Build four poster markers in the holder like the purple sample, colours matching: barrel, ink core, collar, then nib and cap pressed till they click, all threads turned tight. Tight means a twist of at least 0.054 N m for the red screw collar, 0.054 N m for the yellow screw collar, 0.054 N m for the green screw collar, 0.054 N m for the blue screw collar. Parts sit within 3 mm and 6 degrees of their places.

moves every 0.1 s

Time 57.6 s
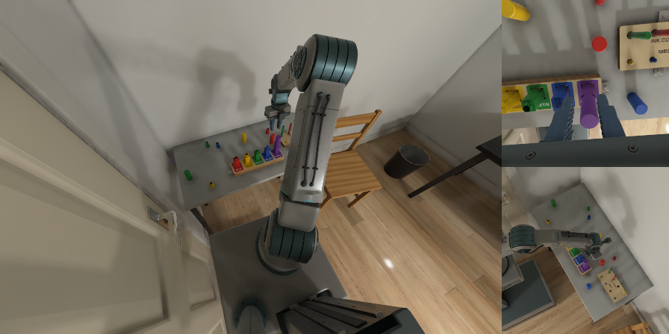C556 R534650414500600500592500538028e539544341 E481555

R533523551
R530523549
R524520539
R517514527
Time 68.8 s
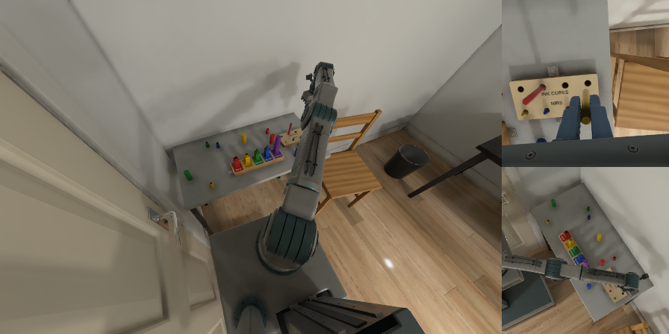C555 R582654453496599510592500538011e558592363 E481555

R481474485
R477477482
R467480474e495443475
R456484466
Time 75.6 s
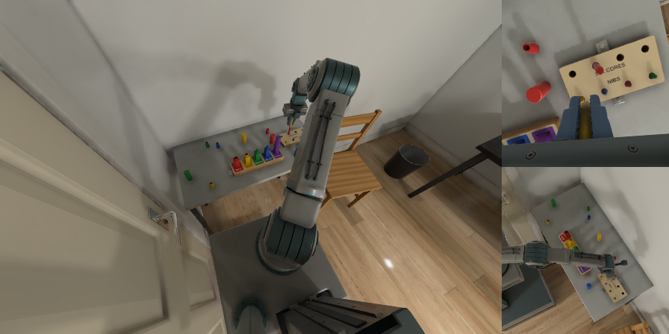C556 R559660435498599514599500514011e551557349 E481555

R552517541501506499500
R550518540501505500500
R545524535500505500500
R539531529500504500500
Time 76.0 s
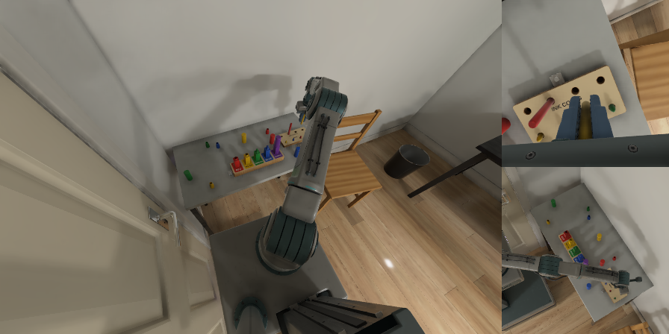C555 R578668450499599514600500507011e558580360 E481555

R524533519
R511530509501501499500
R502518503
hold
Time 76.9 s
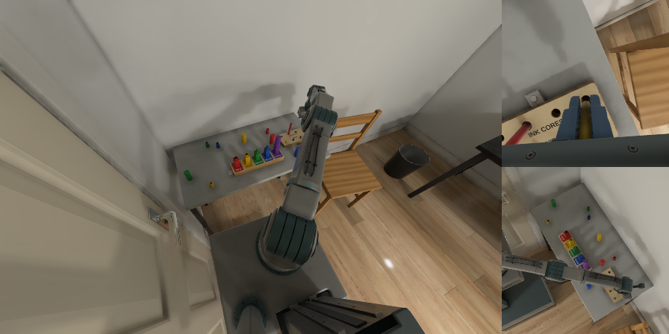C555 R583679454500599515600499505011e560598364 E481555

R499514500
R499511500
R500510500
R500511500
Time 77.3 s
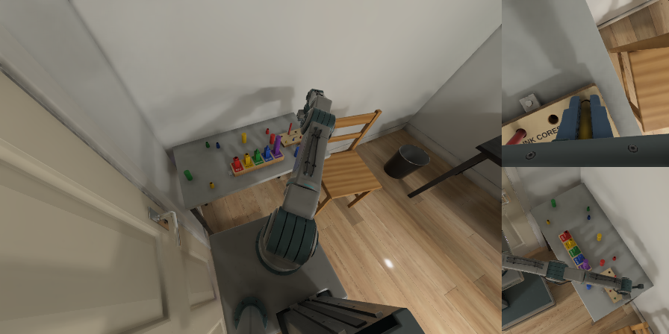C555 R583684454500599515600499505011e560602364 E481555

R500508500
hold
hold
hold
hold
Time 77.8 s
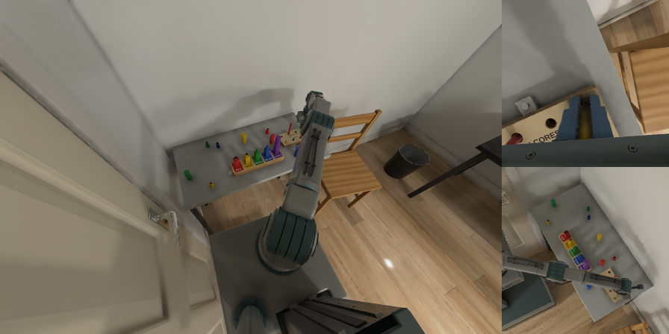C556 R583686454500599515600499505011e559603364 E481555

R500500500500500500515
hold
hold
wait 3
R500494499
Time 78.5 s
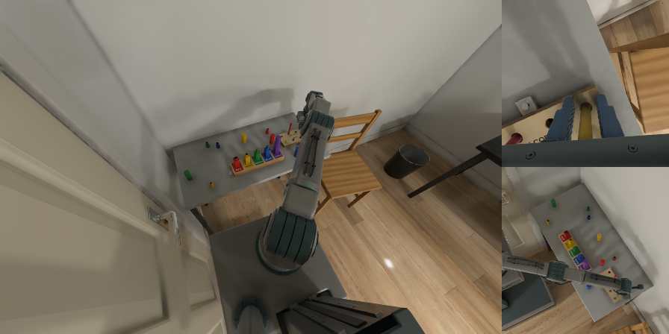C555 R583686454500599515600499505026e559604364 E481555

R500485499
R501474498
R500467497499501501500
R500464497
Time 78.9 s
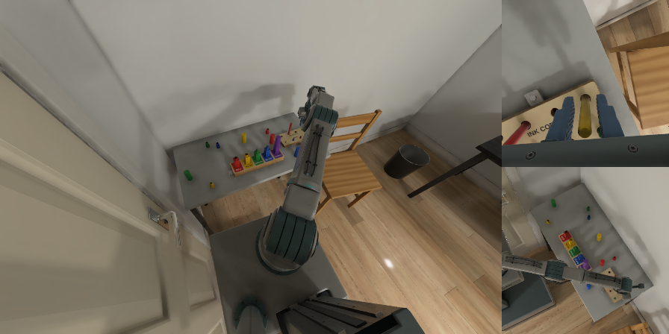C555 R583677453500599514600499505026e560596363 E481555

R500469498
R500479498
R500490499
hold
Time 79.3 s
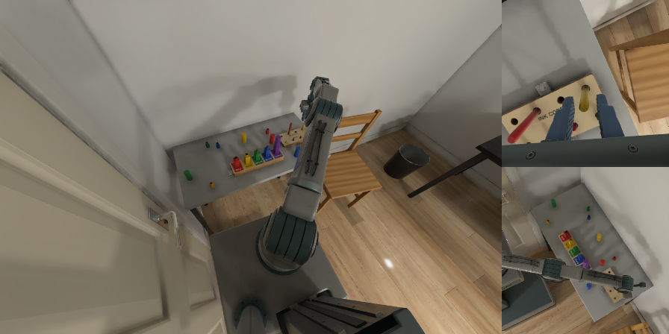C555 R583668452500599514600500504026e560590362 E481555

hold
hold
hold
hold
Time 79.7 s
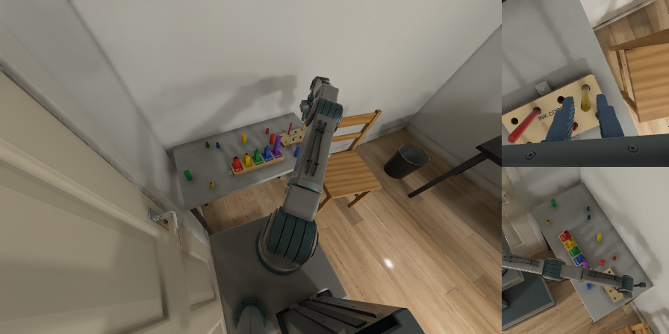C555 R583668452500599514600500504026e560590362 E481555

hold
hold
hold
hold
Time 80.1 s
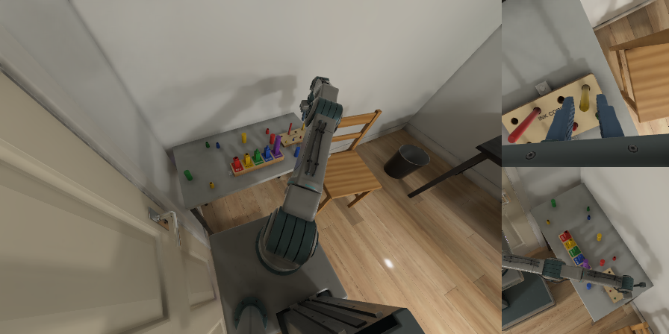C555 R583668452500599514600500504026e560590362 E481555

hold
hold
R500500500500500500483
hold
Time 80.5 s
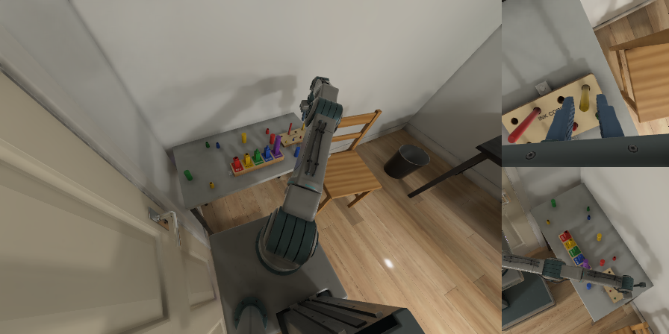C555 R583668452500599514600500504026e560590362 E481555

R499500499
hold
hold
hold
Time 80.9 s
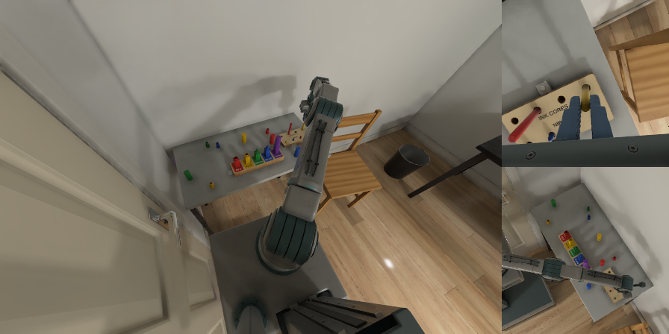C555 R583668452500599514600500504011e560590362 E481555

R500490500
R499478499500499500500
R494461496500498500500
R486452490500498500500e498459486
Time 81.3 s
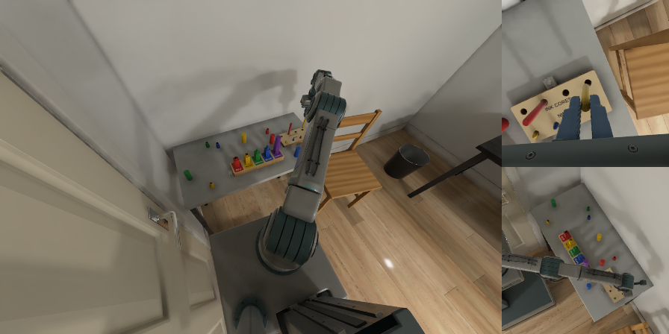C556 R582657451499599514600500506011e559584360 E481555

R473453481500497500500
R462462471500495500500
R454473465500495500500
R450481463499494500500
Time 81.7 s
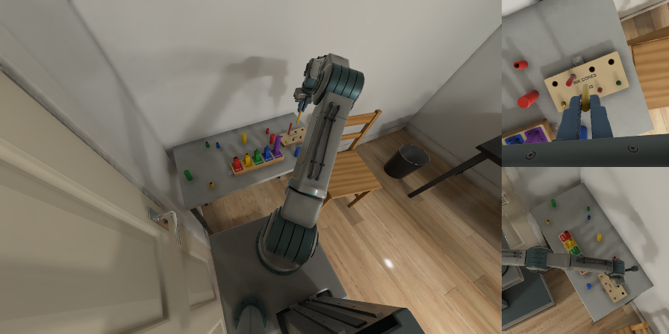C555 R566643439499599515599499512011e555560350 E481555

R449488461499494501500
R448492461499494501500
R449493460500494500500
R448492461500493500500
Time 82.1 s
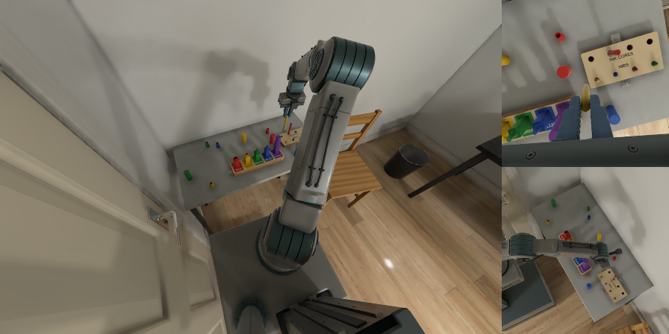C556 R544639423498599514598499521011e546543338 E481555

R448492461499493500500
R449492461499493500500
R449492461499494500500
R449492461499494501500
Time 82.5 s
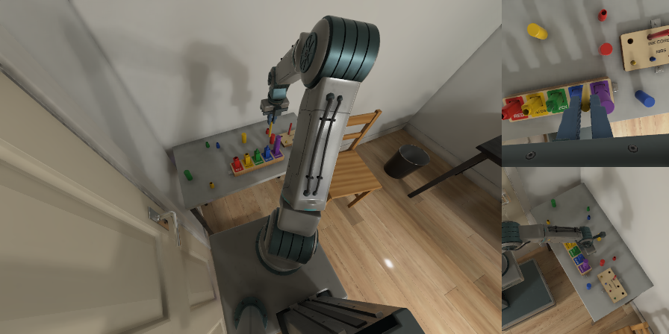C555 R523636406497599514595499530011e536532327 E481555

R448492462500494501500
R449494462500495500500
R451500463500496500500
R456508466499496500500
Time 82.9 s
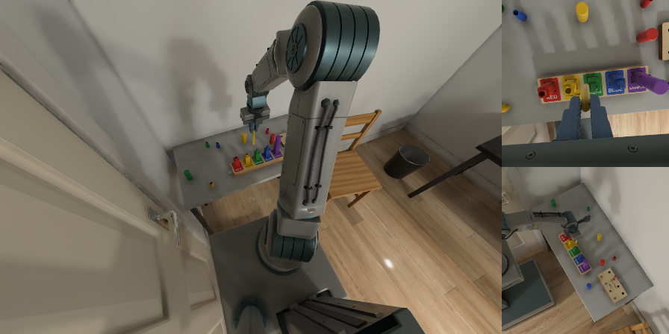C555 R502635391495599514593499536011e528526317 E481555

R470516477499497500500
R485519488e498503507
R495514496e502503508
R499505499500499501500e502501504
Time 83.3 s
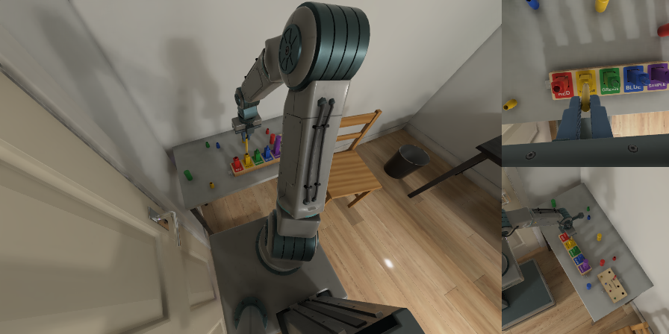C556 R496641386495599513592499538011e526526318 E481555

R500500500
R500499500500500500500
hold
hold
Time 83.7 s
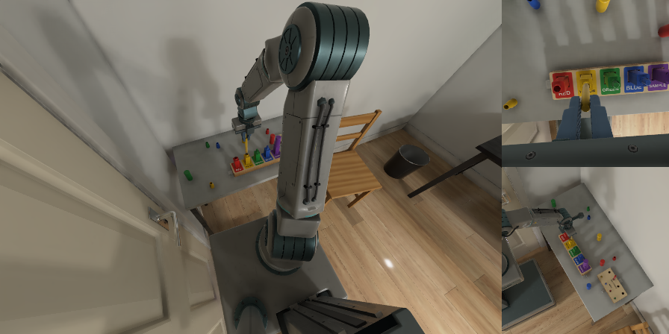C556 R496641386495599513592500539011e525526318 E481555

R501504499
R501509499499500499500
R501510499
R500508500
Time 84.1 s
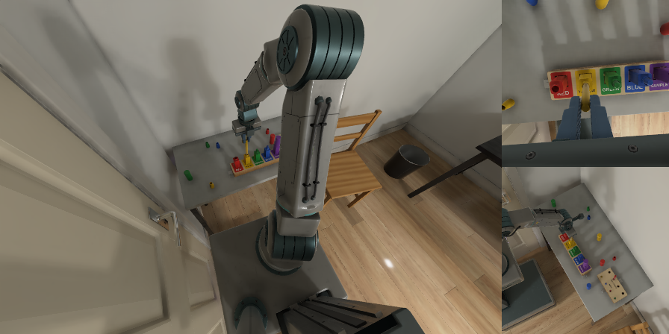C556 R496644386496599512592499539011e525527320 E481555

R500508500
R500508500
R500505500
hold
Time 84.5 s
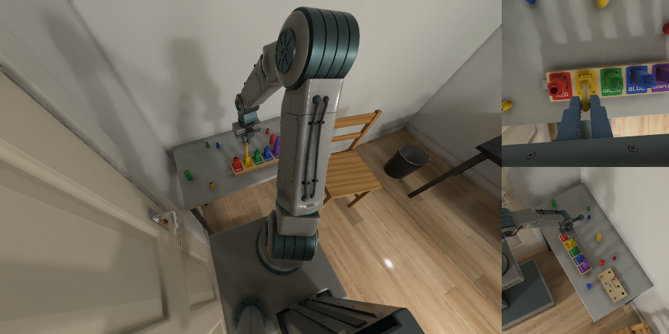C556 R496647386496599512592499539011e525528322 E481555

hold
R500500500
R500502500
R500511500
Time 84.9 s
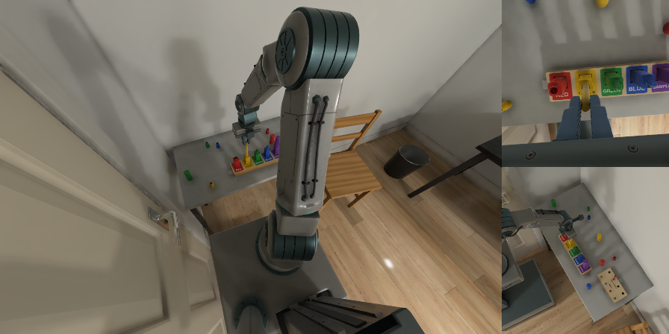C555 R496648386496599512592499539011e525528322 E481555

R500522500
R500532500
R500536500
R500534499
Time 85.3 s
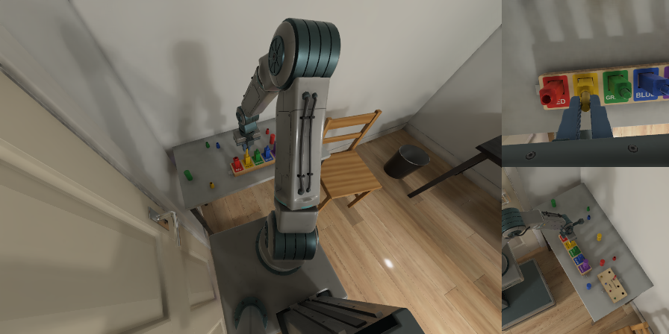C555 R496661386496599512592499539011e523533330 E481555

R500528499
R500517499
hold
hold
